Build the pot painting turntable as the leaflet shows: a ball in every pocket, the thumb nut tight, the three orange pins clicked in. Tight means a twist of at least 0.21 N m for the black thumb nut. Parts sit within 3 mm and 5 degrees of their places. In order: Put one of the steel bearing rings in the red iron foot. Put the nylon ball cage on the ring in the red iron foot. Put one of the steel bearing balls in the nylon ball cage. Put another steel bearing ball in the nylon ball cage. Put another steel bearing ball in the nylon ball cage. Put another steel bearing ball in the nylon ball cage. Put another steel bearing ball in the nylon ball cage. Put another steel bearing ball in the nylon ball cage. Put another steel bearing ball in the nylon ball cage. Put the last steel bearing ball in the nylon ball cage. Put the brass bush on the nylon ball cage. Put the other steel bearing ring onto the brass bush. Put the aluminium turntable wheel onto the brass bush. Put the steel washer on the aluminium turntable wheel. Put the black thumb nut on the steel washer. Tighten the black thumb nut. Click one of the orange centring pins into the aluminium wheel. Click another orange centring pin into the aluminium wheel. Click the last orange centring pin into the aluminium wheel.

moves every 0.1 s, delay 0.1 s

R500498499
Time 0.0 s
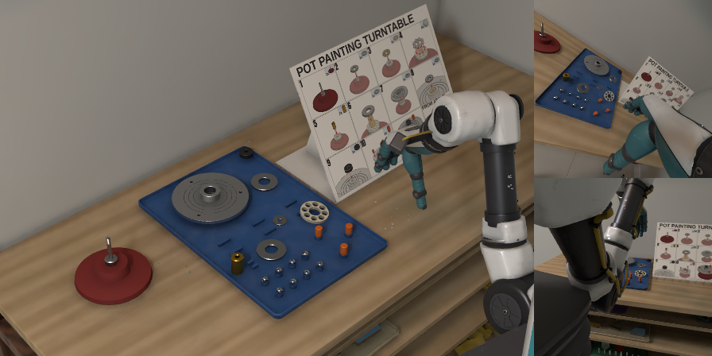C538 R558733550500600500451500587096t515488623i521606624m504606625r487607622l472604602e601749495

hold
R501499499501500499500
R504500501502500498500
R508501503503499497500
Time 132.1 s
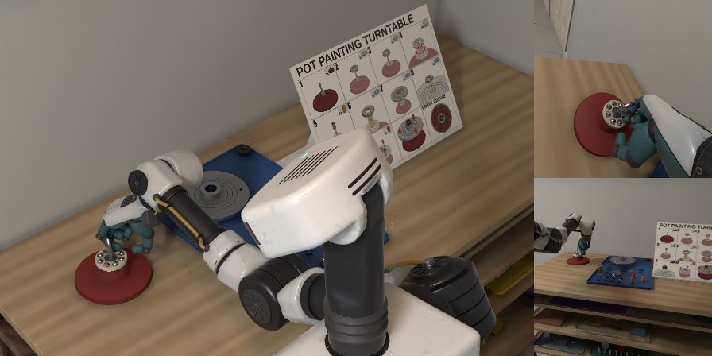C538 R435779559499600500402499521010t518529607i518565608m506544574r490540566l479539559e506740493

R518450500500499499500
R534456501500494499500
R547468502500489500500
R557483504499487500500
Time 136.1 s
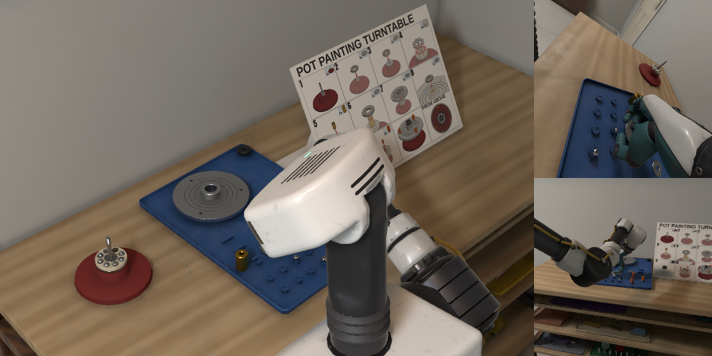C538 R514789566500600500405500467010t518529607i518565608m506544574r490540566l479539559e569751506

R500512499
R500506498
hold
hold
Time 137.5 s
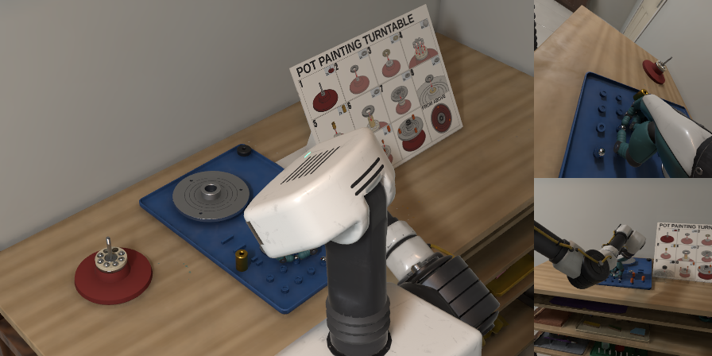C538 R514793566500600500405500468002t518534607i518558608m507544574r490540566l479539559e569752505

Rr500500497
Rt501503498i501496498m500500497l501500497
Rt500503499m500500497r500500497
Rm500500497r500500497l501501498
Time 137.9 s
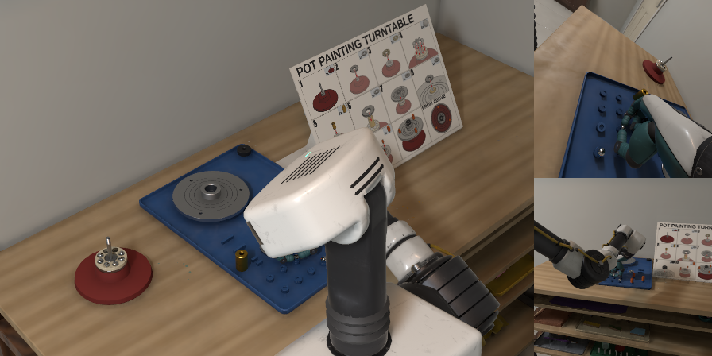C538 R514793566500600500405500468001t518534605i519557607m507544570r490540563l479539556e569752505

Rm500500497l500500498
Rm500500497r500501497l500500498
R500491499m500500497l500501498
R500479499
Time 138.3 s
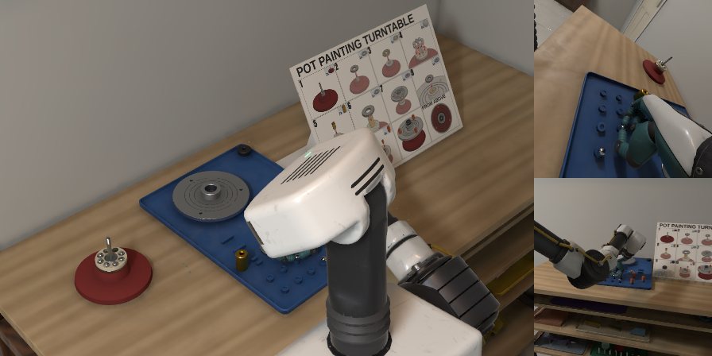C538 R514792566500600500405500468001t517534606i519557607m507544566r490541559l479540554e569752505

R498464499500501500500
R496452498500503500500t501503499i500496499r499501499
R487448498500507500500
R473451497500510500500
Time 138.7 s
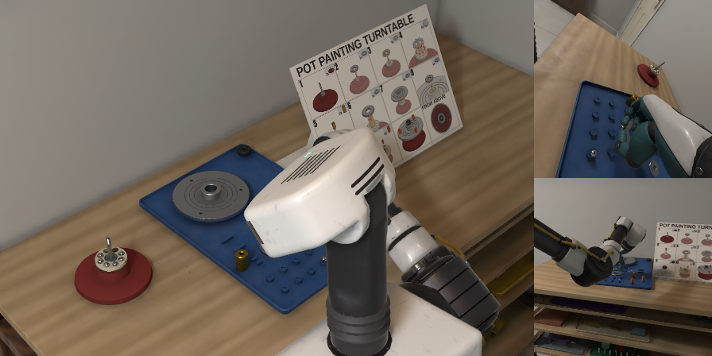C538 R513779566500600500405500470001t518534606i519557608m507544565r490541559l479541553e571748508

R458464496500511500500
R446479496500511500500
R440491496500510500500
R439496495500510500500
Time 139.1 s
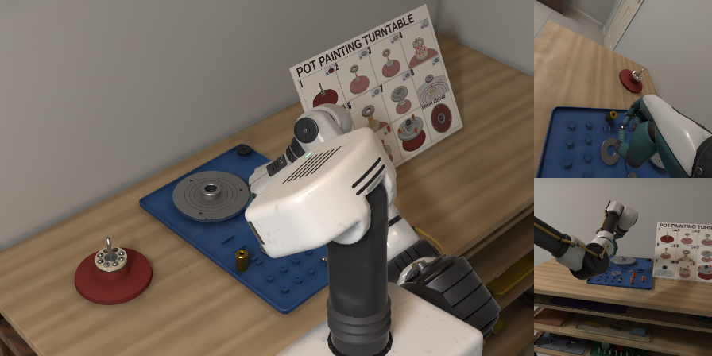C538 R493767565500600500401500486001t518534606i518556608m507544565r490542558l479541553e552750508

R439497495501510500500
R438498495501510500500
R438498496501509500500
R439498496501509500500
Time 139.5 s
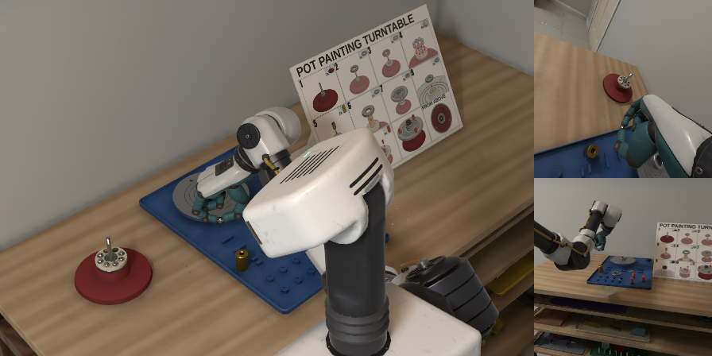C538 R472767563500600499400500498001t518534606i518556608m507544565r490542558l479541553e529748503

R439498496501509500500
R439499495501509500500
R440499495501510500500
R441499496501510500500
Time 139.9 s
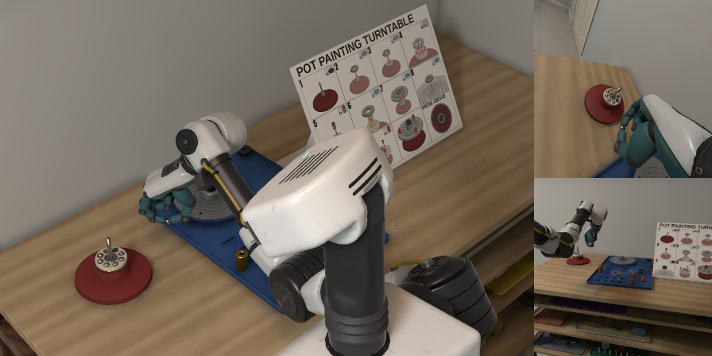C538 R448767562500600499400500510001t518534606i518556608m507544565r490542558l479541553e510739498

R449498497501508500500
R459498497501506501500
R474499498501504501500
R488500499
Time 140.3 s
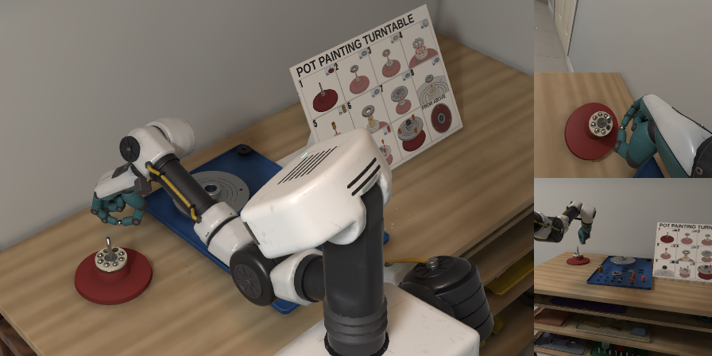C538 R430766561500600499402500520001t518534606i518556608m507544565r490542558l479541553e500727496

R497499499501501500500
hold
hold
hold
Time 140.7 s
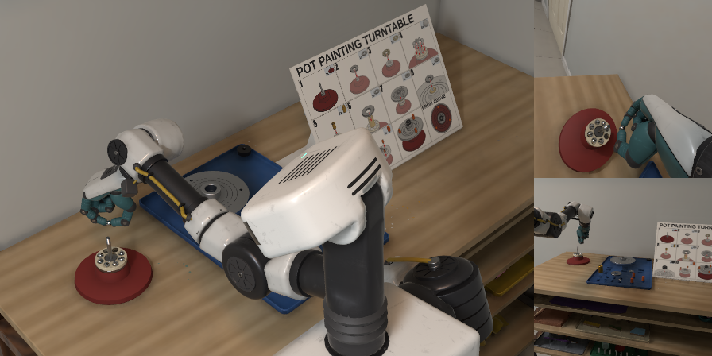C538 R428767561500600500402500521001t518534606i518556608m507544565r490542558l479541553e499727496

hold
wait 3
R502509499
R502520499
R502529499
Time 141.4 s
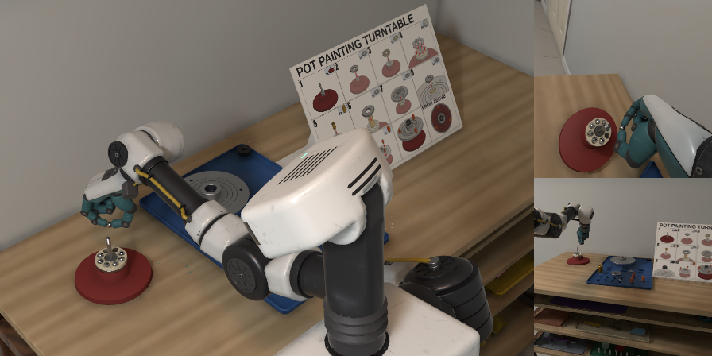C538 R428771561500600500402500521001t518534606i518556608m507544565r490542558l479541553e500728496

R501528499
R501524498
R500518498
R500509498
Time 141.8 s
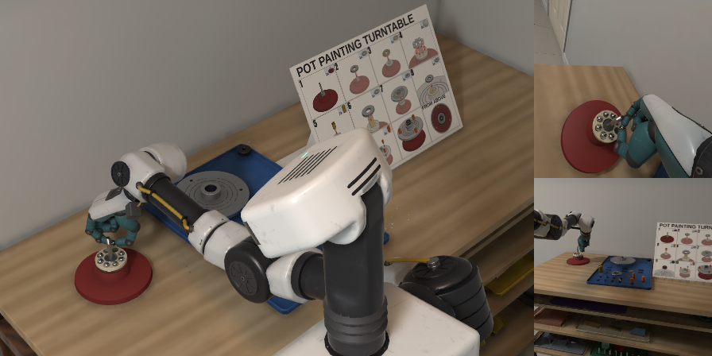C538 R428781562500600500402500521001t518534606i518556608m507544565r490542558l479541553e500728496

R500502498
hold
hold
hold
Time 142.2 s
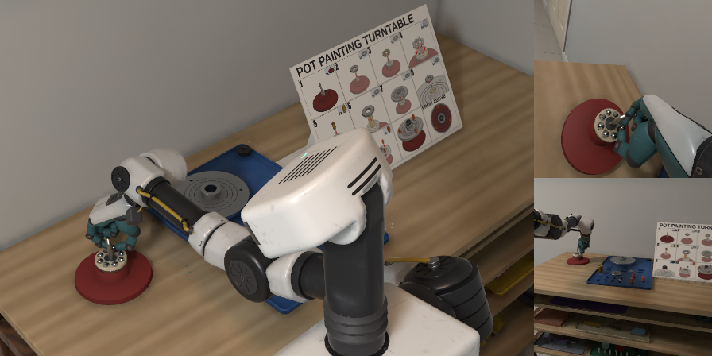C538 R428782562500600500402500521001t518534606i518556608m507544565r490542558l479541553e500728496

hold
hold
R501498497
hold
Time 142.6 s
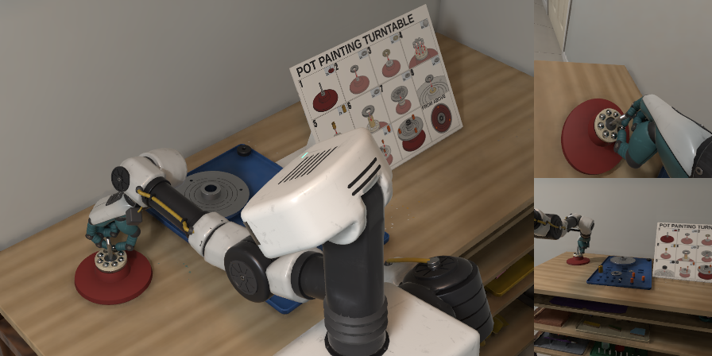C538 R428782561500600500402500521001t518534606i518556608m507544565r490542558l479541553e500728496

hold
Rt500501500
Ri500497498m500500501r500500501l500500501
Rm500500502
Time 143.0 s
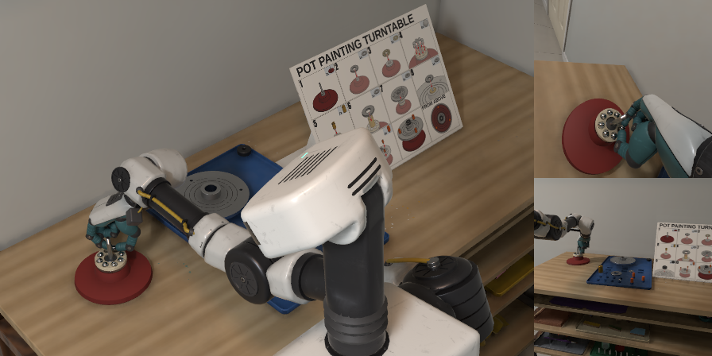C538 R428782561500600500402500521001t518534606i519556608m507544565r490542558l478541553e500729496

Rr500500502
hold
hold
hold
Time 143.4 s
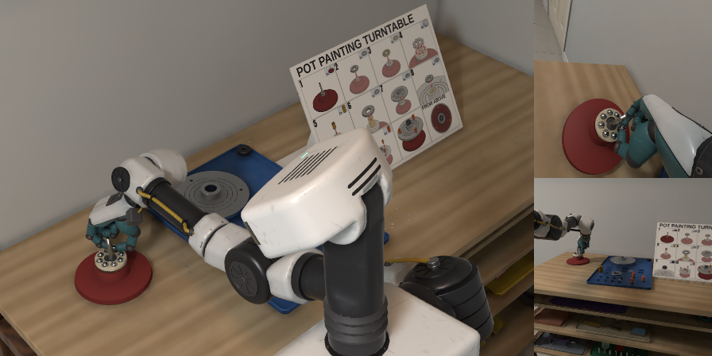C538 R428782561500600500402500521001t518534607i519556608m507544567r490542560l478541554e500729496

hold
Ri500499500
Rt500501500i500499500
Rt500498500i500502500
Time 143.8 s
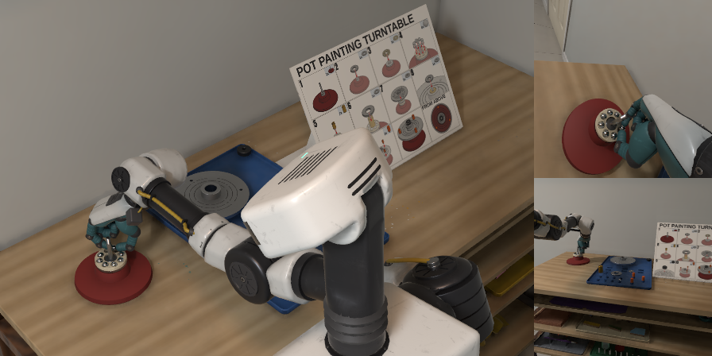C538 R428782561500600500402500521001t518534607i518557608m507544567r490542560l478541554e500729496

Rt500495500i500504500
Rt500493500i499508500m500500502r500500501l500499501
Rt500494500i499507500m500500504r500499503l500500502
Rm500500505r500498503l500500502
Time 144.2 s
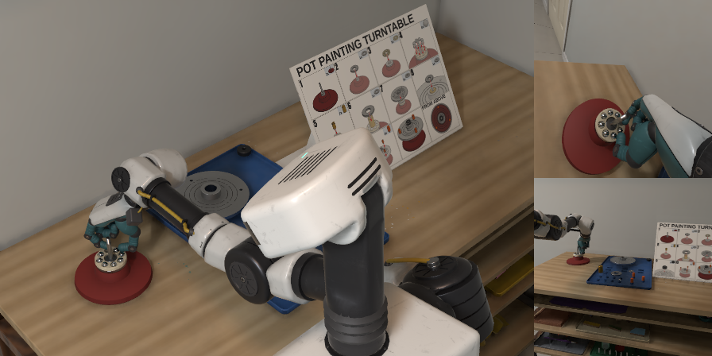C538 R428782561500600500402500521011t517527607i518563608m507544569r490541561l478540555e500729496

Rt500499500i499503500m500500504r500499503
Rt500501500i500501500m500500503r500500502l500500502
Rr500500502
R503498497i500499500r500500502
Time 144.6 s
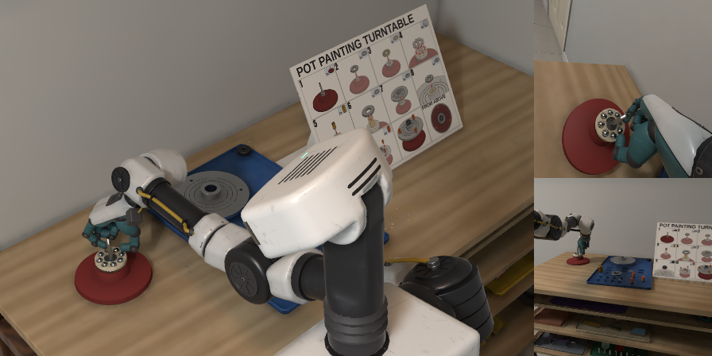C538 R428782561500600500402500521013t517527606i518566608m507544573r490540565l478541557e500729496

R508498496
R512498495t500502500
R514498494l501499501
R514498494
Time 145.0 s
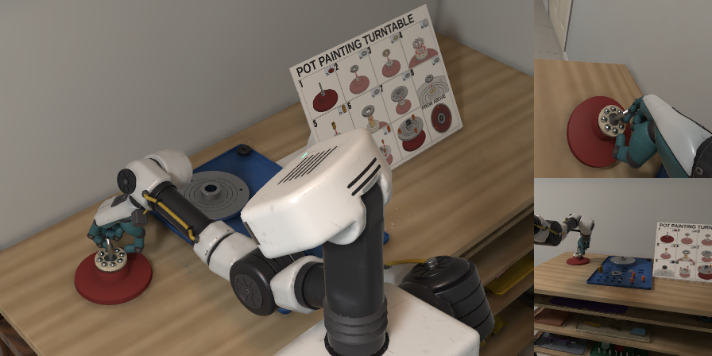C538 R432782560500600500402500521011t517528607i517565608m507544574r490540566l478540558e503736494

R514498494
R510492495
R506482496500500500500l500499501
R504468498
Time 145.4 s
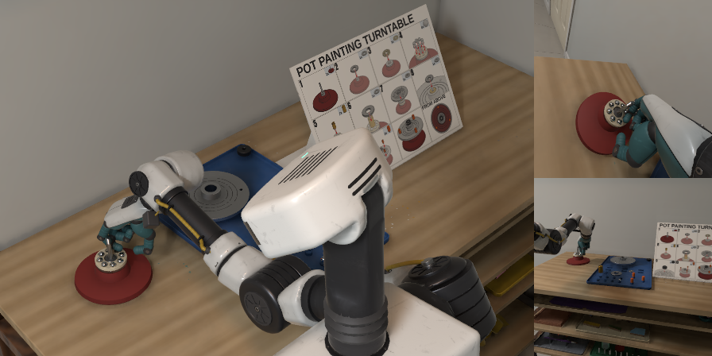C538 R436780559500600500402500521010t517529607i517565608m507544574r490540566l478540559e506741492

R508457499
R518454500500499500500l501500500
R532459501500496500500
R544471501500494500500
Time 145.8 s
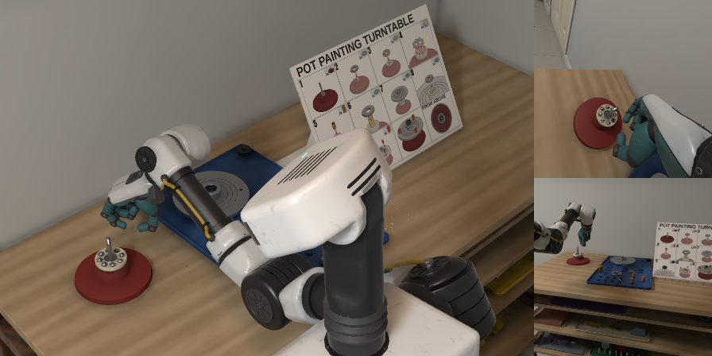C538 R442764559500600501402499519010t517529606i517565608m507544574r490540566l479539559e508741494

R552483502500493499500
R555493502499493499500
R557498502499493499500
R557499502499493500500
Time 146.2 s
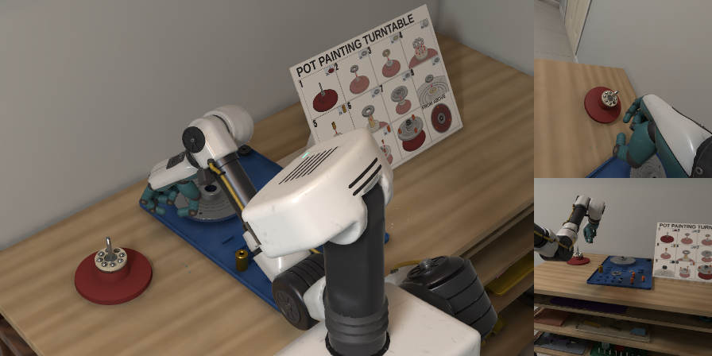C538 R466760560500600501400500509010t517529606i517565608m507544574r490540566l479539559e523748500

R557499502499493500500
R557499502499493500500
R557499502500493500500
R557499502500493500500
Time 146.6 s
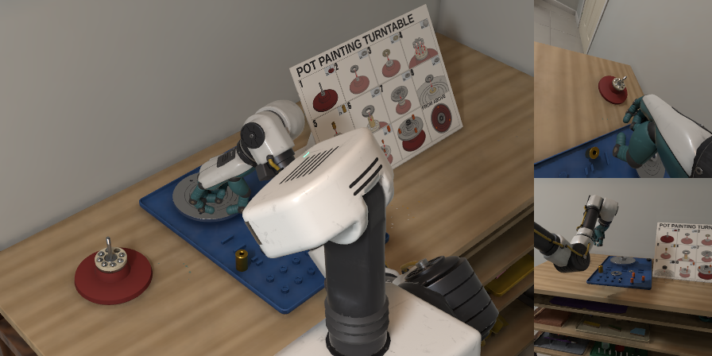C538 R485760562500600501400500501010t517529606i517565608m507544574r490540566l479539559e545751505

R557499502499494500500
R557499502499494500500
R556498502499494500500
R554498502500493500500
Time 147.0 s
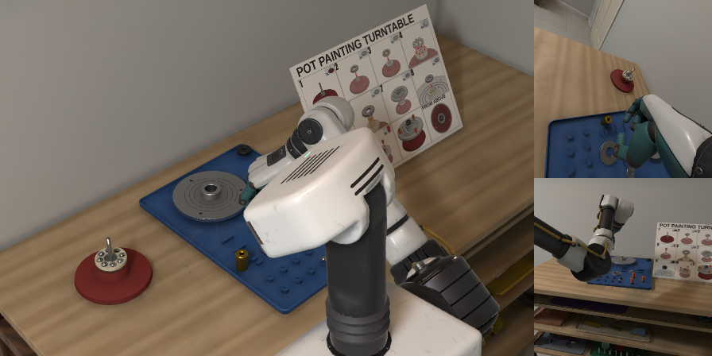C538 R507760563500600501400500493010t517529606i517565608m507544574r490540566l479539559e573746509

R552498502500494500500
R546498502500495500500
R536498501499496500500
R522498500499497500500
